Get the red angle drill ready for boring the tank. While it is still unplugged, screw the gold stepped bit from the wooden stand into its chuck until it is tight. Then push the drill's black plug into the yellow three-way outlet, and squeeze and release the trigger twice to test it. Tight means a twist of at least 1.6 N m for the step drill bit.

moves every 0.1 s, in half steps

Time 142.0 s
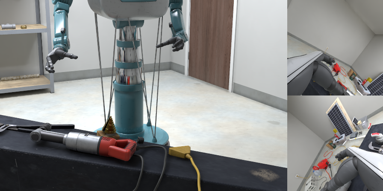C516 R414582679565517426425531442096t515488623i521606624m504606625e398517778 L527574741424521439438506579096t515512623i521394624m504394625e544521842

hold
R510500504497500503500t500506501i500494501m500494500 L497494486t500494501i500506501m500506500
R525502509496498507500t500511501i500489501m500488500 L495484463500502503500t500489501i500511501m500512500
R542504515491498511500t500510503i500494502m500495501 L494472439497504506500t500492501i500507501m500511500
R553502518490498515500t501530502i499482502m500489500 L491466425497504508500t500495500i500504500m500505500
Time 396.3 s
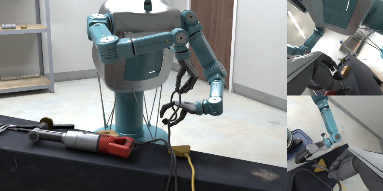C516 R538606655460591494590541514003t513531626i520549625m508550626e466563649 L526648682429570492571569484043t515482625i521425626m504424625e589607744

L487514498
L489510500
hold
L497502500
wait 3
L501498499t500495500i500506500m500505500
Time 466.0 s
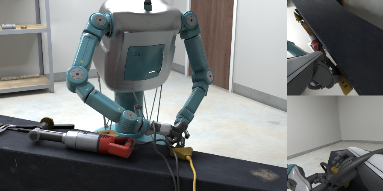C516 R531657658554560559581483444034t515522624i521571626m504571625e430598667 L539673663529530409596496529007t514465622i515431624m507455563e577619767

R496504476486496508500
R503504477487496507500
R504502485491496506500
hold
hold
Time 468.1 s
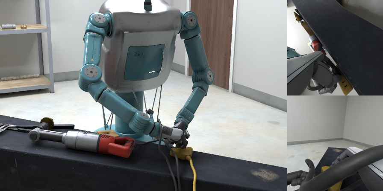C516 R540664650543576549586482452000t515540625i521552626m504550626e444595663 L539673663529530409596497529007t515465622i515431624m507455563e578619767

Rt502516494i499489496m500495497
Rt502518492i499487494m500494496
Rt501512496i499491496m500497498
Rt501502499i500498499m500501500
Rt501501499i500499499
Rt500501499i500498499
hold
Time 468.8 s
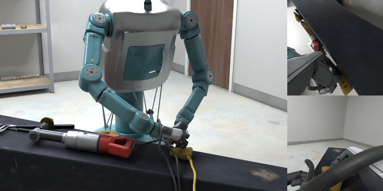C516 R540664650543575549586482452000t515541624i522551625m504549624e444595663 L539673663529530409596497529007t515465622i515431624m507455563e577619767

R500504500
R500510500
R501514501
R503514503
R501514504
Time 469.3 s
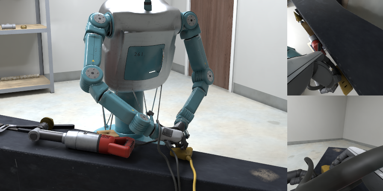C516 R540665650544575549586482452000t515541624i522551625m504549624e445597664 L539673663529530409595497529007t515465622i515431624m507455563e577619767

R499518504
R497522506t501503499
R496526507m500501502
R496528507
R494528508
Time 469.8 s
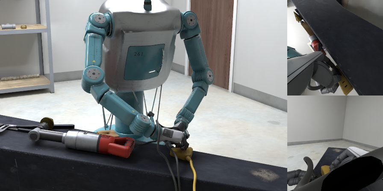C516 R541666650545575549585481451000t515541624i522551625m505547622e447598665 L539673663529530409595496530007t515465622i515431624m507455563e577619767

R494530508 L500502500
hold
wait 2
R490530510
Ri499497499
hold
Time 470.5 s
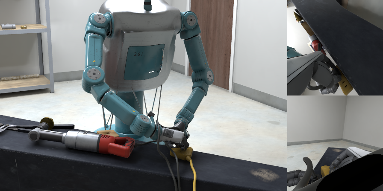C516 R542666650545575549585481451000t515540624i521551625m505546621e447598665 L539673663529530409595496530007t515465622i515431624m507455563e577619767

hold
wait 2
Rt500503499 L500502497
L501502496
L501502496
L503502494
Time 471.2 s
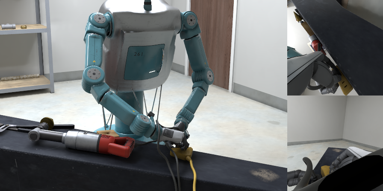C516 R542666650545575549585481451000t515540624i521550625m505546621e447598665 L539673663529530409595497529007t515465622i515431624m507455563e577619767

hold
L502502493
L503502492
L503502492
L503502489
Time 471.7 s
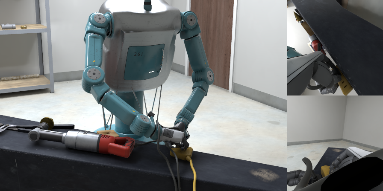C516 R542666649545575549585481451000t515540624i521550625m505546621e447598665 L539673662529530409596497529007t515465622i515431624m507455563e578618766

hold
L504502487
R493532510 L504502487
L504502487
L504502487
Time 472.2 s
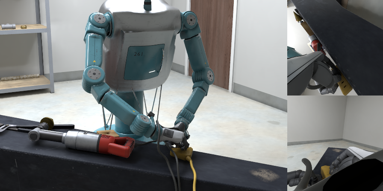C516 R542666649545575549585481451000t515540624i521550625m505546621e447598665 L539674662529530409596497529007t515465622i515431624m507455563e578618766

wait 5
L504502485
hold
L504502485
L504502487
L504502487
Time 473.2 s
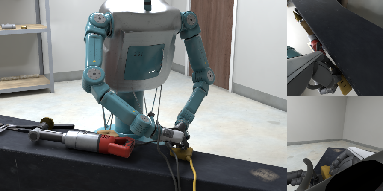C516 R542666649545575548585481451000t515540624i521550625m505546621e447598665 L539674661529530409596497529007t515465622i515431624m507455563e578618765

L506502486
L504502485
L506502483
hold
L506502483
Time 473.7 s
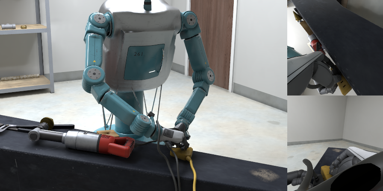C516 R542666649545575548585481451000t515540624i521550625m505546621e447598665 L539674661529530409596497529007t515465622i515431624m507455563e578618764

L507500482
L506500480t508455470i512554467
hold
hold
hold
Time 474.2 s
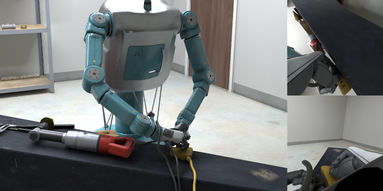C516 R542666649545575548585481451000t515540624i521550625m505546621e447598665 L540674661529530409596496529006t515463622i514429624m507455563e578618764

hold
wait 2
L505500482
L506500480
L506500477
Ri500498499 L506500477t508459472i513557466
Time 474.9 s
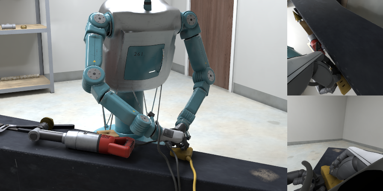C516 R542666649545575548585481451000t515540624i521550625m505546621e447598665 L540674661529530409596496529006t515463621i514428624m507455563e578618763

L506500477
L507500476
L507500476
R491534511 L507500473
hold
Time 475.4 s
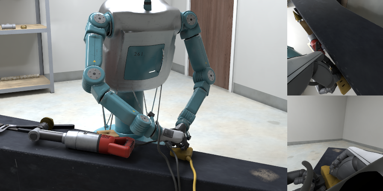C516 R542666649545575548585480451000t515540624i521551625m505546621e447598665 L540674660528530409596496529005t517462621i514428624m507455563e579618763

L507500473
L507500473
L507500473
L509502472
hold
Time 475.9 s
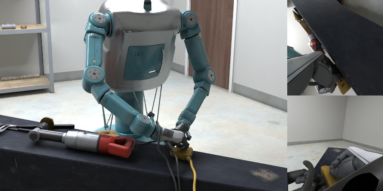C516 R542666649545575548585480451000t515540624i521551625m505546621e447598665 L540674659528530409596497528005t517462620i514427624m507455563e579617762

L509500472
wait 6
L509500475
L506500477
L506500480
L504500485
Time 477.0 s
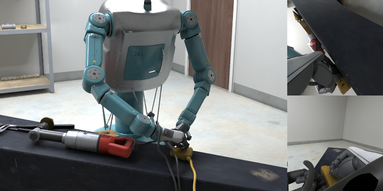C516 R542666649545575548585480451000t515540624i521551625m505546621e447598665 L540674659528530409596496528005t517462620i514427624m507455563e579617762

L503500489
L502500490
L502500493
L499498496
L500498497
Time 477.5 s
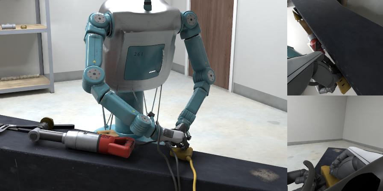C516 R542666649545575549585480451000t515540624i521551625m505545620e447598665 L540674660529530409596496529005t518462621i514427624m507455563e578618763

L499500499
hold
Rt500504499i499497499
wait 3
L499500499
L499500501
Rt500503499
L499500504
R490532510
